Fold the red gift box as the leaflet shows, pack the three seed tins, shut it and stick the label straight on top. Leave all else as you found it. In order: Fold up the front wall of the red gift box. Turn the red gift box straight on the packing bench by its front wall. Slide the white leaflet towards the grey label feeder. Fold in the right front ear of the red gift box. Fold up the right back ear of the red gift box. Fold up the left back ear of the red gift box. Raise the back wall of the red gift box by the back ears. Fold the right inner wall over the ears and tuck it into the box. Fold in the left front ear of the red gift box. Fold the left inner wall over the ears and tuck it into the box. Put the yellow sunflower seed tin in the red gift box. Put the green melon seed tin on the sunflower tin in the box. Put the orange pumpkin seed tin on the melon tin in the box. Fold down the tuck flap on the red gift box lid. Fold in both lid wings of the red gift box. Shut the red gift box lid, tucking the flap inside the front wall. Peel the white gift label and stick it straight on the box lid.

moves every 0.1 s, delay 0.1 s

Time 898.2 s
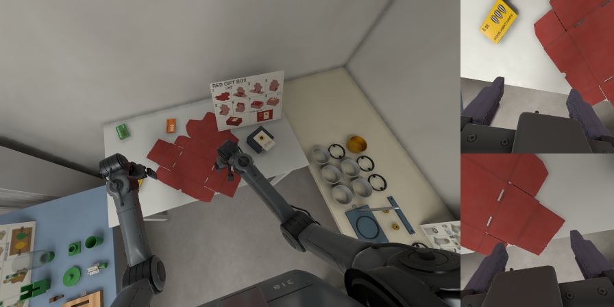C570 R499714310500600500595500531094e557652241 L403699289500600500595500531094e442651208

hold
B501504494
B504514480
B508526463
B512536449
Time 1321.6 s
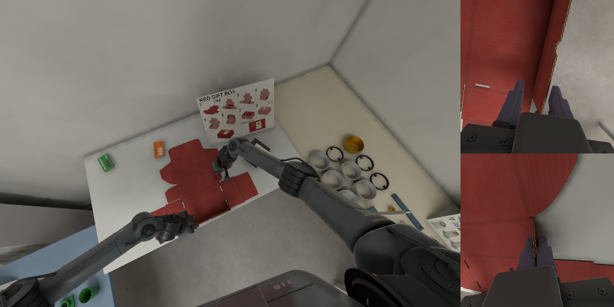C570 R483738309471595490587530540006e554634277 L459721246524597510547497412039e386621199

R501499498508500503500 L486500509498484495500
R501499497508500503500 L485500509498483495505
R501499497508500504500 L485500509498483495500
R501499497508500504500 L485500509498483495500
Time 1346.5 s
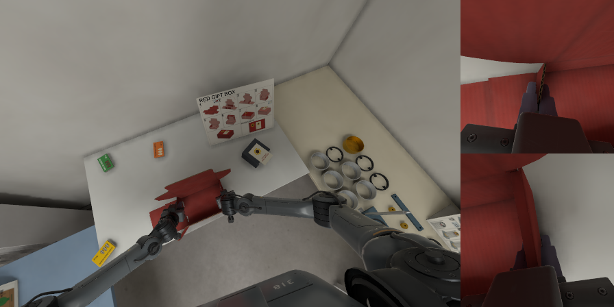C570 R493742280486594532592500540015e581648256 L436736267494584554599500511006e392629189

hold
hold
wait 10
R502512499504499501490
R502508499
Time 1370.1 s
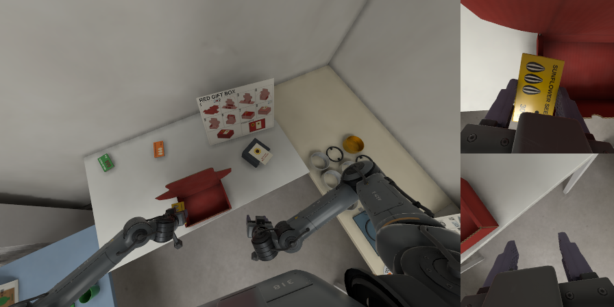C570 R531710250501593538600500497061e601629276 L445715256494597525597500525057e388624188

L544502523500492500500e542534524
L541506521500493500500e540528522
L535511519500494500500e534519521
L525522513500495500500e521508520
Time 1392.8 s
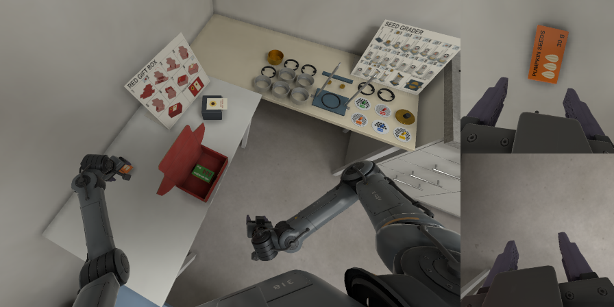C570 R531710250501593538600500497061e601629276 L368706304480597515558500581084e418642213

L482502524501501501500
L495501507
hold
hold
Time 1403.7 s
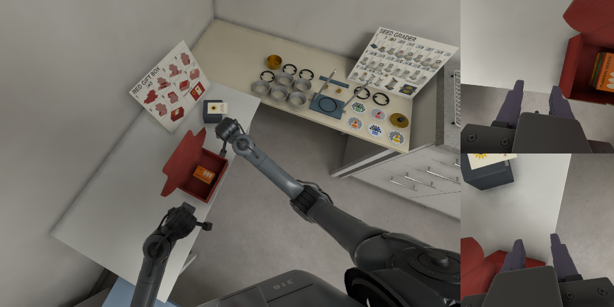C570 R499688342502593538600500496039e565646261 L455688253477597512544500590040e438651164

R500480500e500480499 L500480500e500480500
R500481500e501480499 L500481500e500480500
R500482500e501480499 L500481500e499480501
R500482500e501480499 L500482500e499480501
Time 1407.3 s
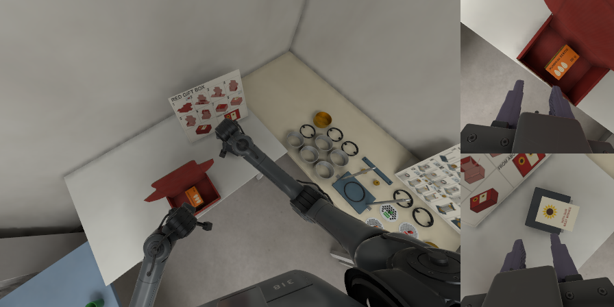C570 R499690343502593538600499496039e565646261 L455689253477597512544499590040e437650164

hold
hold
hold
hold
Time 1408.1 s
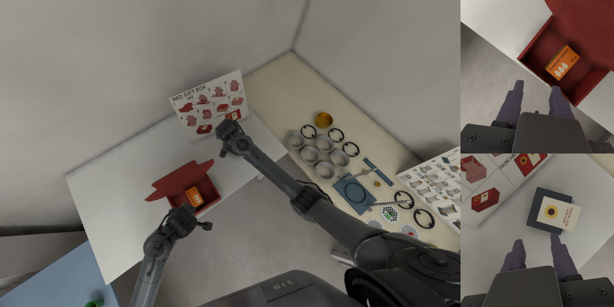C570 R499690342502593538600500496039e565646261 L455689253477597512544500590040e437650164

L492508504502510500500
L489510505503513501500e479493495
L487512506503517501500e473491494
L484513507504520501500
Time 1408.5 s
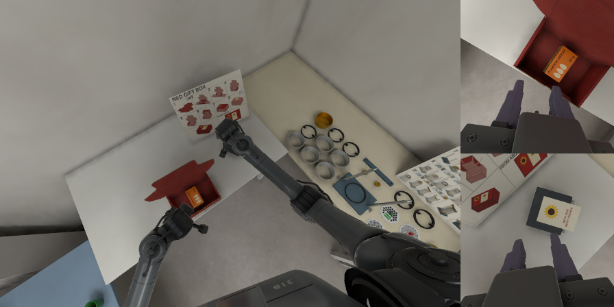C570 R499690342502593538600500496039e565646261 L451693254478596517556498583040e432649163

L482514506504523501500
L479514506504527501500
L478513505505530502500e462478491
L477511503505531502500e458473492
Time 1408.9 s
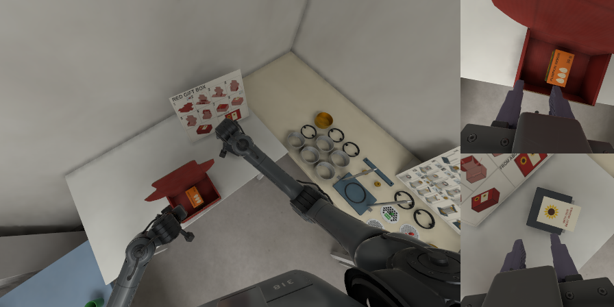C570 R499690342502593538600500496039e565646261 L444699257485594529581495558040e419643159

L476508501505533502500e460470494
L476505499505534502500e461468495
L476502496505534502500
L476500492505533501500
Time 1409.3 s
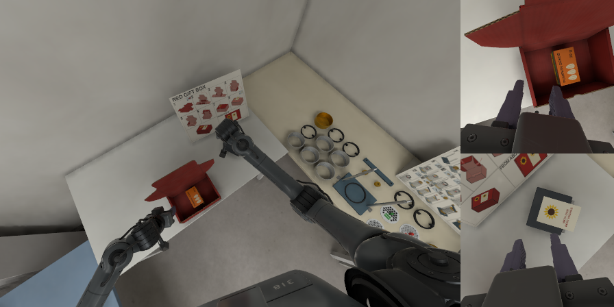C570 R499690342502593538600500496039e565646261 L433703258499591541599496511040e401630157

L477498489504532500500
L477496487503530500500
L478492486503528499500e473460504
L479489486503526499500e476461505
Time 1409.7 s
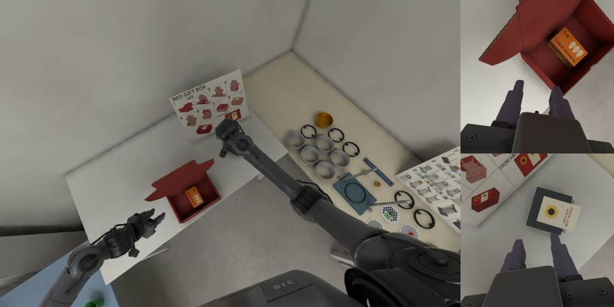C570 R499690342502593538600500496039e565646261 L423702253518589542593499463040e387614156

L481487486503524498500e480464505
L484486487503521497500e484468506
L485485489503518498500e487470506
L487486491502516498500e490476506
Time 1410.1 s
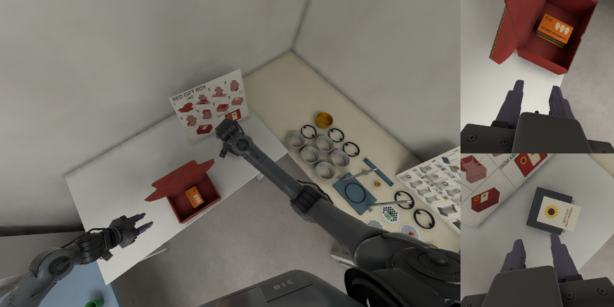C570 R499690342502593538600500496039e565646261 L414696247535586536573499432040e378598158

L491488492502513498500e492480507
L493490494502509498500
L495493495501506499500
L497496498500503499500
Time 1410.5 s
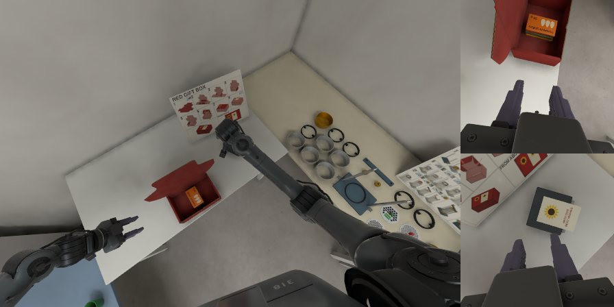C570 R499690342502593538600500496039e565646261 L410691243544584532558500419040e374588160

hold
hold
hold
R499500501500499500500
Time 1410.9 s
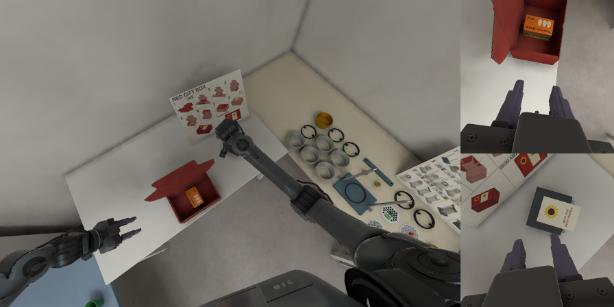C570 R499690342502593538600500496039e565646261 L409690243545584530556500417040e374587161

R497499504502497500500
R494496509505492500500
R490494513508487501500
R485492516510482501500
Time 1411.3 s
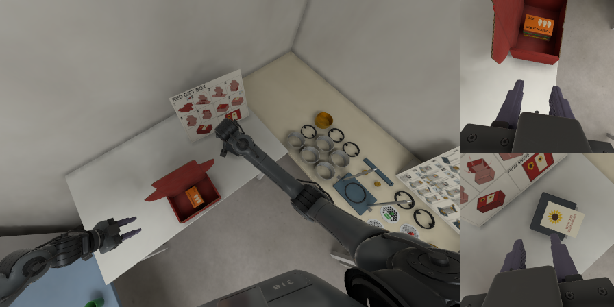C570 R497689345498591542600500505039e565646262 L409690243545584530556500417040e374587161

R480490516512477501500e510495509
R475488515514473501500e513494512
R471487511514469502500e514494512
R466488503514466503500e514493511
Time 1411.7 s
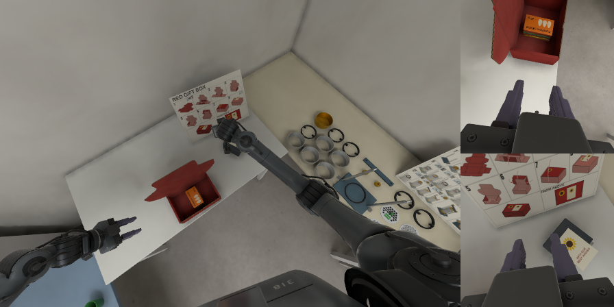C570 R487684352479581555591497540039e569644265 L409690243545584530556500417040e374587161

R466489494513463503500e516492511
R467491483512460503500e517491512
R471493472510459504500e518490512
R478495462507459505500e518489512
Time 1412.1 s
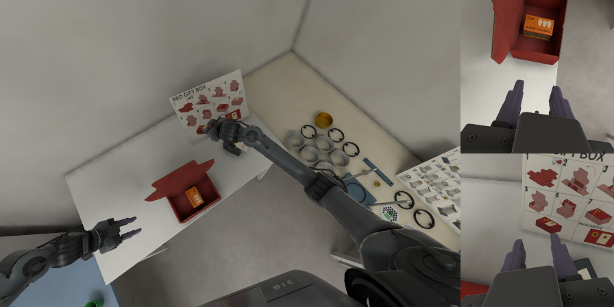C570 R473680347445569547556488582039e576641271 L409690243545584530556500417040e374587161

R487498454504459505500e518489512
R497498448501461505500e517488512
R506498446498464505500e517488511
R514497446496466505500e515488511
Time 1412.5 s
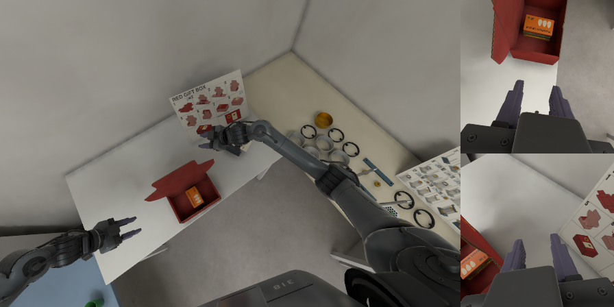C570 R469678326423563511502485599039e583636276 L409690243545584530556500417040e374587161

R520496449494470505500e514488509
R524493454492474505500e512488508
R525492460491478505500e510490507
R524492467492482504500e509492506
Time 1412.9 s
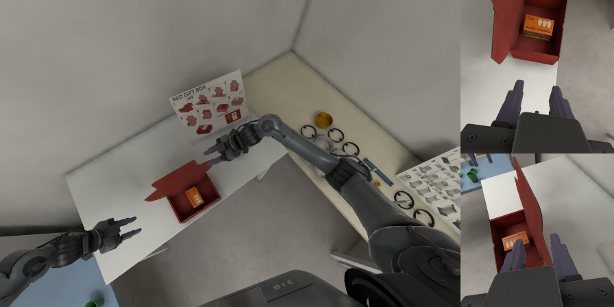C570 R478676305422556472462493592039e590631280 L409690243545584530556500417040e374587161

R521492475493486503500
R516493482494490502500
R510495489496494501500
R505498495
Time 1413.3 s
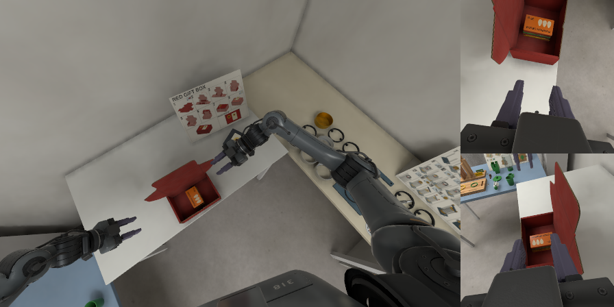C570 R486673295427549453446499584039e593628281 L409690243545584530556500417040e374587161

R501499499499499500500
hold
hold
hold
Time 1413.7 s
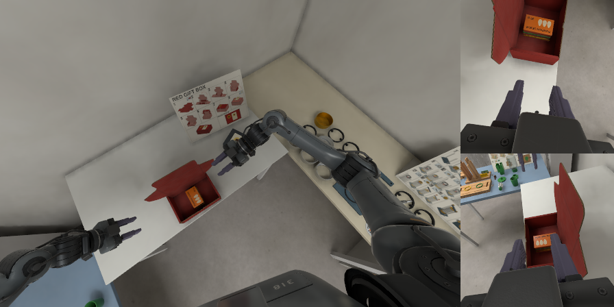C570 R487672295427549451445500583039e593628282 L409690243545584530556500417040e374587161

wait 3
R500500499
hold
R500500500
hold
R496500503 L499500504500501500497
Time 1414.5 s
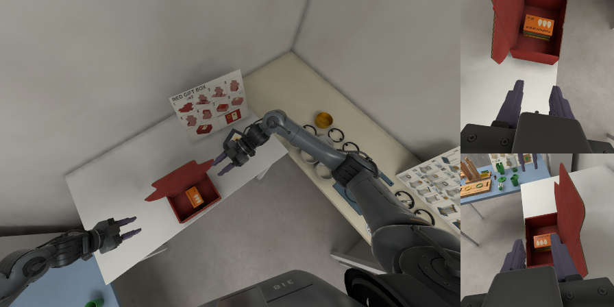C570 R487672295427549451445500583039e593628282 L409690243545584530556500417040e374587161

R484500513499500500500e484490516 L494500519499501500500
R472499524498500499500e468484524 L489501534498500499500
R466499530e457484524 L488500543
R465501527499500499500 L489502542498500499500
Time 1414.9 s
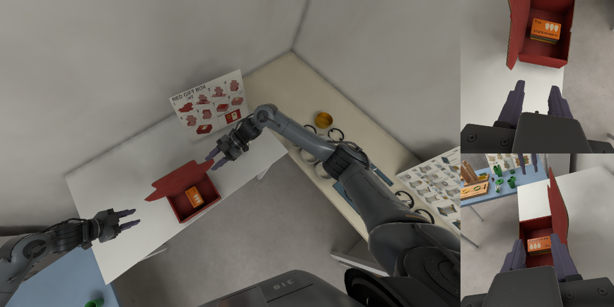C570 R478672302428548450445502583039e586624287 L406690253547584529556498417037e376598163

R469503518 L495507534
R475504510500500499497 L501512527499500500500
R481508500 L507519516499500500500
R484510493501501501489 L512523511499500500491
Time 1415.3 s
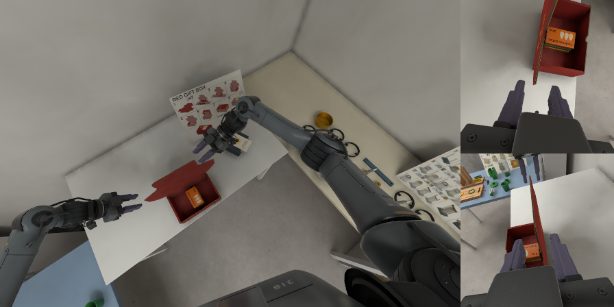C570 R467673308428548450444504583039e567618294 L404693266548584527555496417037e380612177

R485511489 L513523507
R485510489501500500500 L512521506
R489507493 L507513504
hold
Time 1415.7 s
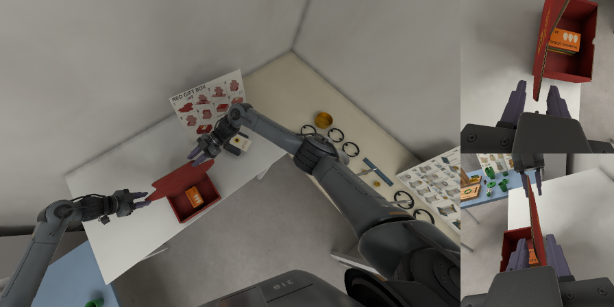C570 R459678304428548450444502583028e562620292 L410703270548584526555495417028e384619183

hold
R500500500500500500472 L500500500500500500472
hold
hold
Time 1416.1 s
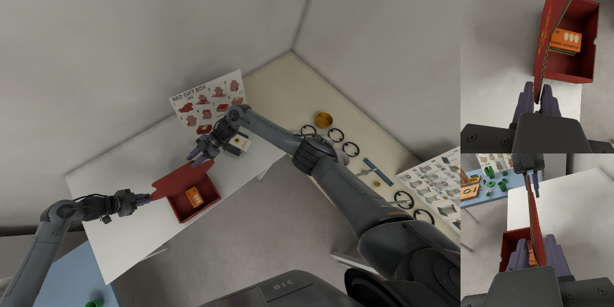C570 R459679304428548450444502583028e561621291 L410704270548584526555495417007e384620183

hold
hold
hold
R501500500501500501500
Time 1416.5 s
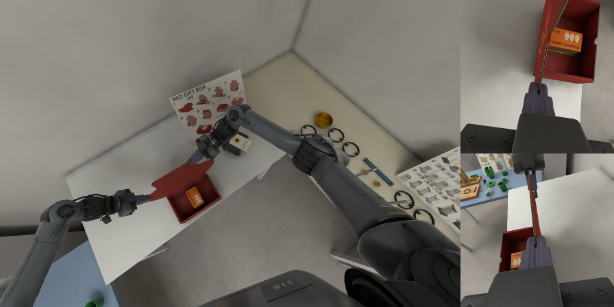C570 R459679304428548450444502583002e561621292 L410704270547584527555495417002e384620183

R503500497506500504500 L500499499501500500500
R505501494512501508500 L501499499501500501500
R506502491516501510500 L501500498501501501500
R506502491517500510500 L501500498501501500500
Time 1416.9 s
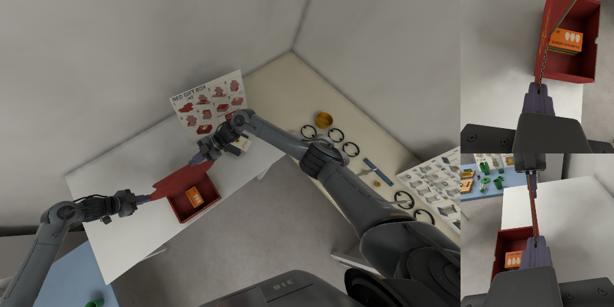C570 R460679302425548455445491583002e568624289 L410704270546584528555497417002e384619182

R506503492516500511500 L501500498501500500500
R505504493516500511500 L501500498501500500500
R505505492517500511500 L501500498501500500500
R505506492517501511500 L501499498501500500500
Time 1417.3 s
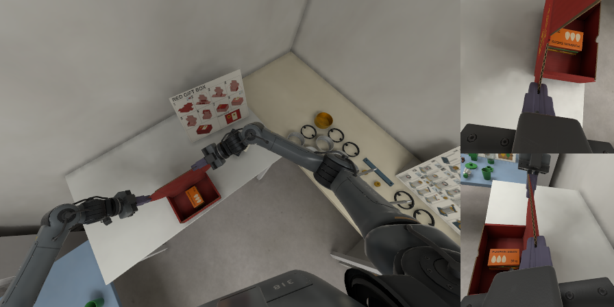C570 R462680298417545467449460576002e581630283 L410704269545584530555500417002e384619180

R505506492516501511500 L501499498501500500500
R505506493516501510500 L501499498501500500500
R504507494516501510500 L501500498501500500500
R504507494517501511500 L501500499501501500500
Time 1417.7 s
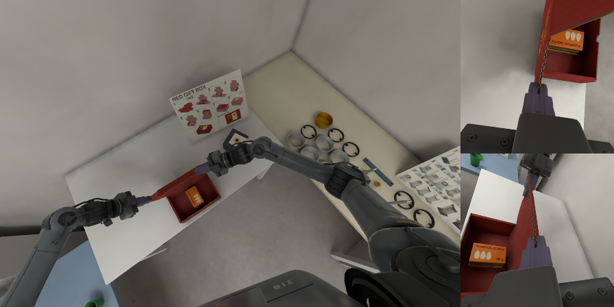C570 R465682294410537477457435563002e590635275 L411704269544584532555502417002e384619178

R504508495517501511500 L501499499501501500500
R503508495516501510500 L501499498501500500500
R502508496516501510500 L501500498501500500500
R502508496516501510500
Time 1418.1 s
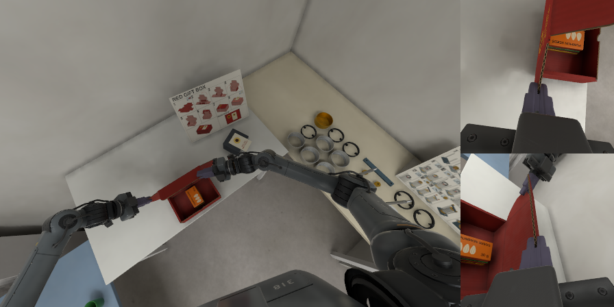C570 R467685292405526484470416545002e595637269 L411704268543584533555505417002e384618177

R502508497516501510500
R501508497517501510500
R501508498517501511500
R500508499516501510500 L501499499500500500500
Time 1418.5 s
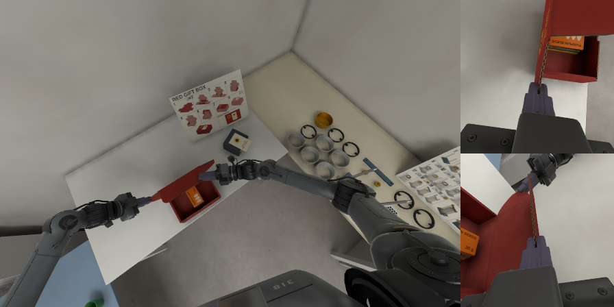C570 R468688290402515489482405526002e596640265 L411704268543584534555505417002e384618176

R500508500516501510500
R499508500517502510500
R499508500517502510500
R498508501516501510500 L500500499
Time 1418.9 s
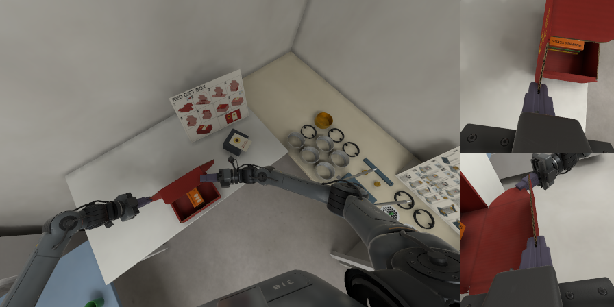C570 R468692290400500491500400500002e592642263 L411704268542584534556506417002e384618176

R498508502516501510500
R498507502516501510500
R498505501511502507500
L500500499500501500500
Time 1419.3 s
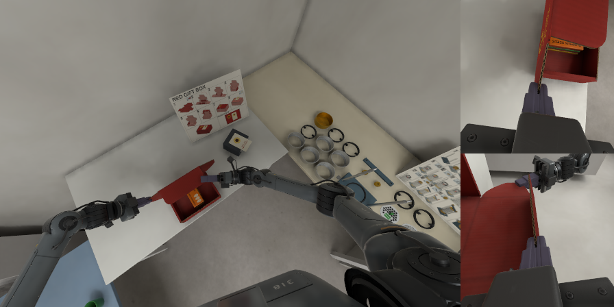C570 R468695290401487489516404478002e584644264 L411704268542584534556506417002e384618176

hold
hold
R499503503507501504500
R499505503512501507500
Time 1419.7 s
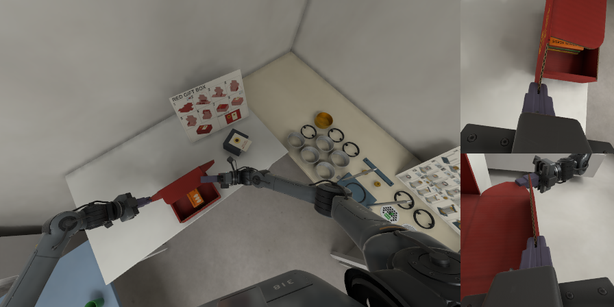C570 R468696290402485489517405475002e582644263 L411704268542584534555506417002e384618175

R498500502503501502500
R499495500491502494500
R502492500486502491500 L502501500
R502491500485501490500
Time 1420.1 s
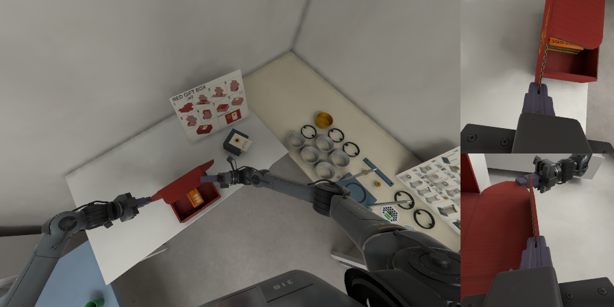C570 R468695290401487489515404477002e581644264 L411704268542584534555506417002e384618175

R500491500484501490500
R500491500484502490500
R500492501485502490500
R499492502485501490500
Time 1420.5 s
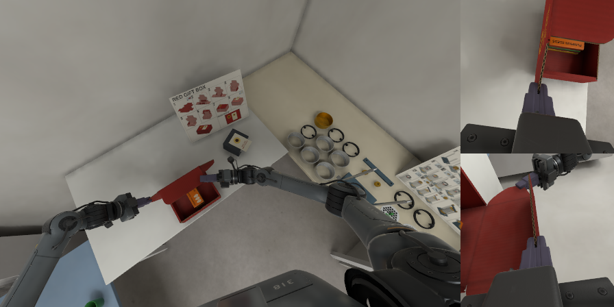C570 R468692289400501491499400501002e591642263 L411704268543584534555506417002e384618175

R499492503484501490500
R499491503484502490500
R498492503485502490500
R498492504485501490500
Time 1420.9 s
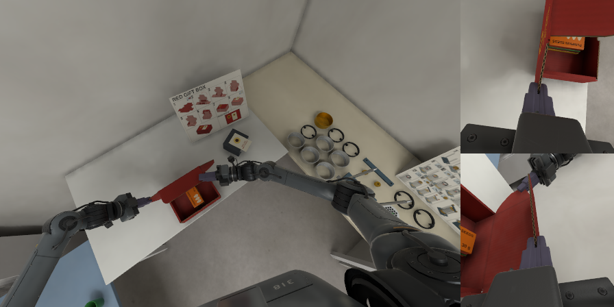C570 R468688290402515489483405524002e595640265 L411704268542584534555505417002e384618176

R498492504484501490500
R499492503485502491528
R499495501491502495500
hold
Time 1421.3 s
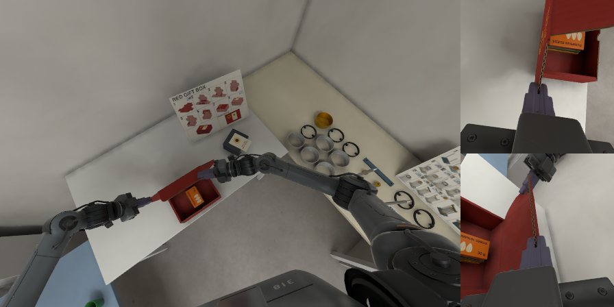C570 R467685291404525485471415543002e596638268 L411704268543584534555505417002e384618176

hold
R500501500500500500500
hold
R503499501
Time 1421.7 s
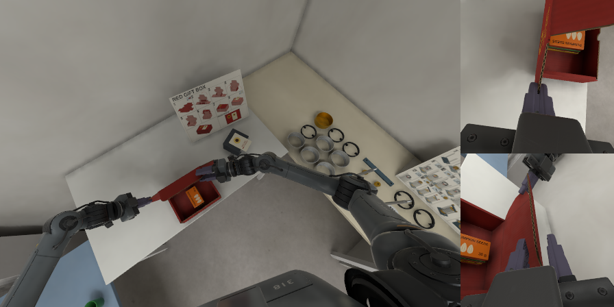C570 R467685291405526485470416545030e596638268 L411704268543584534555506417002e384618176

R519494503499500499500
R534490507497501497500
R533493511495502493500
R523498512493502490500
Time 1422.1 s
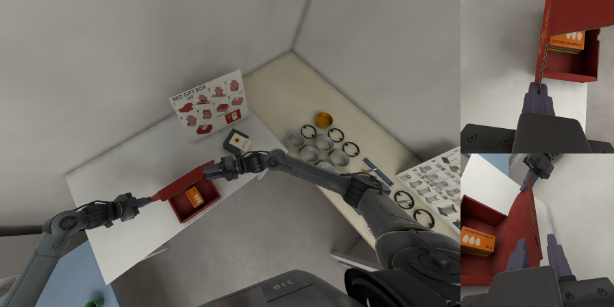C570 R477682294406530486467419548030e603635268 L411704268543584534555505417002e384618176

R514501514492503488500
R511504515492504487503
R510506514492504486500
R509506514491504485500
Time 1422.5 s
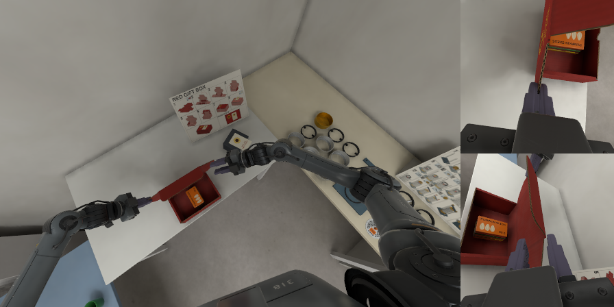C570 R483683300412545486456432559030e606630271 L411704268543584534555505417002e384618176

R507505514491504485500
R505505514492504486500
R503506513492504486500
R501507513491504486500
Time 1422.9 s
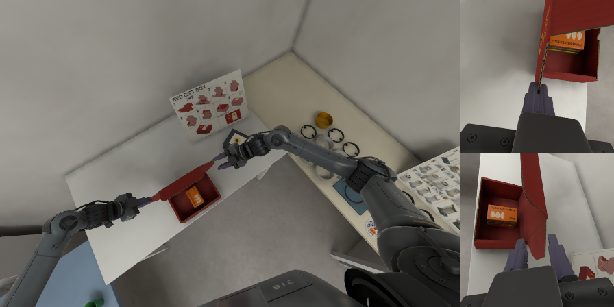C570 R486685306423561485447451570033e603627278 L411704268543584534555505417002e384618176

R499507512491503486500
R499507513492504485500
R499507513492504485500
R499507512492504486503
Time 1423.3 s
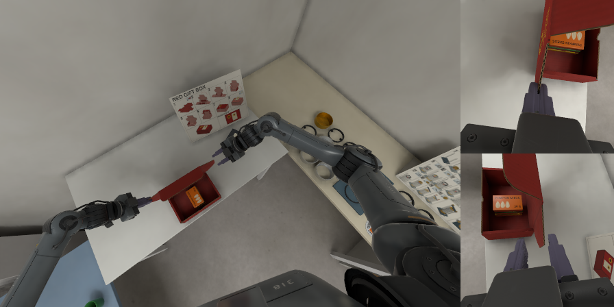C570 R486688312437575480444473578033e593624285 L411704268543584534555505417002e384618176

R498506512492504486500
R499506511492503486500
R499503507495502491500
hold
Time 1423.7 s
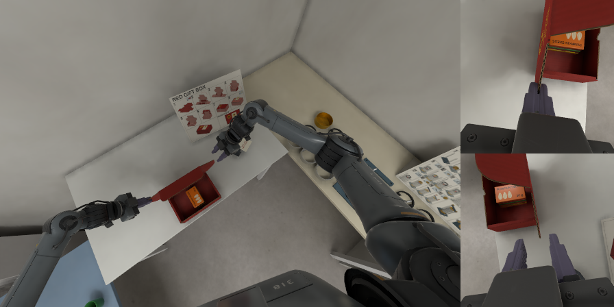C570 R485691317451583474444493583036e578620292 L411704268543584533555505417002e384618176

hold
hold
hold
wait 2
R490515498500499500500
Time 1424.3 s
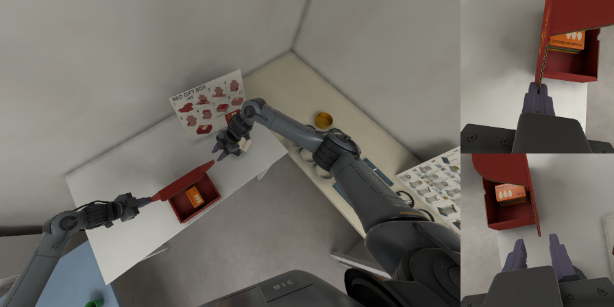C570 R485691317452584474445495583036e576619293 L411704268543584534555505417002e384618176

R481529495499497500492
R480530493
R487522495
R494513497
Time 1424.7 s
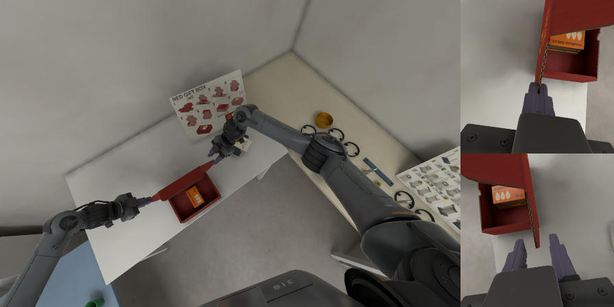C570 R479700315453583471442495582035e567620292 L411704268543584533555505417002e384618176

R498504499
hold
R500500500501500500472
R500500500
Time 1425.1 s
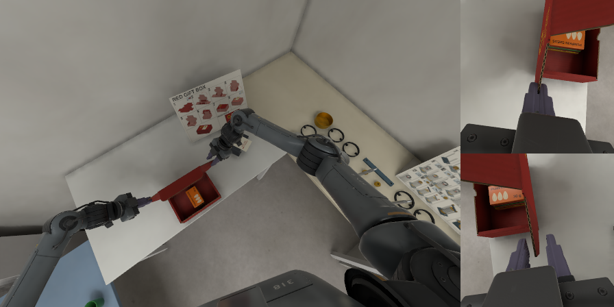C570 R478704314453584472442495582028e565621291 L411704268543584534555506417002e384618176

hold
hold
R500500500500501500500 L500500500500499499500
R501500497500507500500 L503500497500492499500
